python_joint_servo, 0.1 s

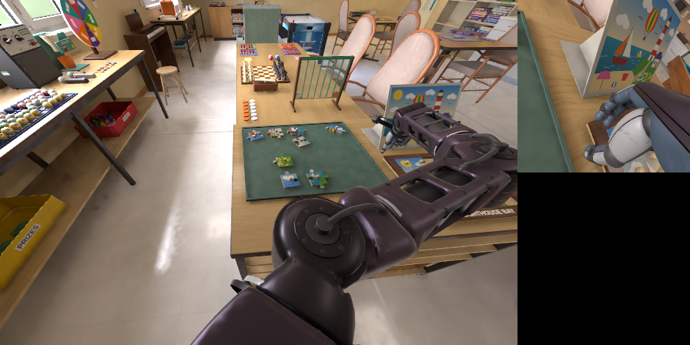R joints 88 133 -100 65 67 -52 52, -74 -756 85, 0 -2 -100, -32 -95 2, 32, tips 12 17 105, 20 61 106, 6 62 105, -8 34 56, -18 33 50. Torso joints 591. Base. Head -60 48. Camera 92 -68 510, 33 -58 -74, -87 -50 0
arm.servo_j([1.532, 2.329, -1.753, 1.133, 1.173, -0.909, 0.911])
arm.gripper.move(0.032)
arm.move_thumb(0.012, 0.017, 0.105)
arm.move_index(0.020, 0.061, 0.106)
arm.move_middle(0.006, 0.062, 0.105)
arm.move_ring(-0.008, 0.034, 0.056)
arm.move_little(-0.018, 0.033, 0.050)
torso.move(0.591)
base.move(0.000, 0.000, 0.000)
head.move(-1.047, 0.836)

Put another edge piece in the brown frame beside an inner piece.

arm.servo_j([1.537, 2.325, -1.756, 1.121, 1.178, -0.907, 0.901])
arm.move_little(-0.018, 0.032, 0.050)
base.move(0.005, 0.004, 0.009)
